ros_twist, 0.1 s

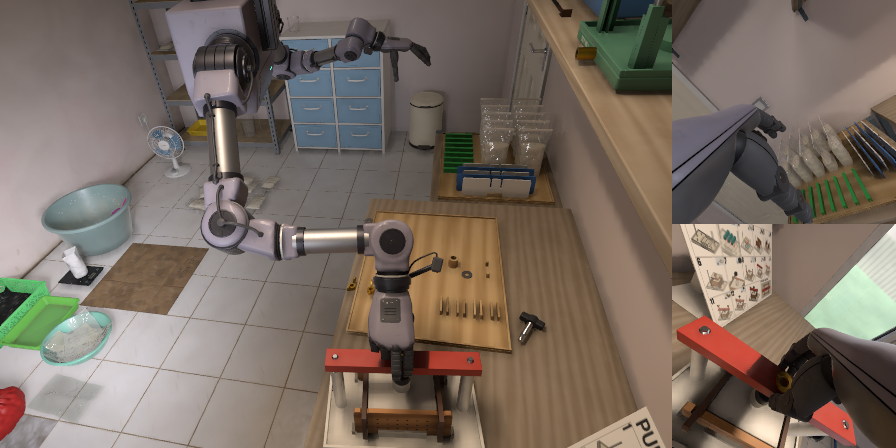R 387 -664 178, 0 0 -100, -5 -100 0, 32, tips 15 24 124, 23 70 125, 5 71 126, -12 43 56, -28 40 51. L 499 381 347, 43 0 -90, -90 0 -43, 96, tips 15 12 123, 26 -105 124, 5 -106 125, -16 -106 122, -40 -102 103. Base. Camera 347 -1158 872, -8 79 -61, 100 4 -8

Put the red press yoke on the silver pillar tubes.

right_twist: {linear: {x: 0.000, y: 0.002, z: -0.024}, angular: {x: 0.00, y: 0.00, z: 0.00}}
right_gripper: {position: 0.017}
right_thumb: {thumb_x: 0.000, thumb_y: 0.000, thumb_z: 0.000}
right_index: {index_x: 0.000, index_y: 0.000, index_z: 0.000}
right_middle: {middle_x: 0.000, middle_y: 0.000, middle_z: 0.000}
right_ring: {ring_x: 0.000, ring_y: 0.000, ring_z: 0.000}
right_little: {little_x: 0.000, little_y: 0.000, little_z: 0.000}
left_twist: {linear: {x: 0.000, y: 0.000, z: 0.000}, angular: {x: 0.00, y: 0.00, z: 0.00}}
left_gripper: {position: 0.096}
left_thumb: {thumb_x: 0.000, thumb_y: 0.000, thumb_z: 0.000}
left_index: {index_x: 0.000, index_y: 0.000, index_z: 0.000}
left_middle: {middle_x: 0.000, middle_y: 0.000, middle_z: 0.000}
left_ring: {ring_x: 0.000, ring_y: 0.000, ring_z: 0.000}
left_little: {little_x: 0.000, little_y: 0.000, little_z: 0.000}
cmd_vel: {linear: {x: 0.000, y: 0.000}, angular: {z: 0.00}}
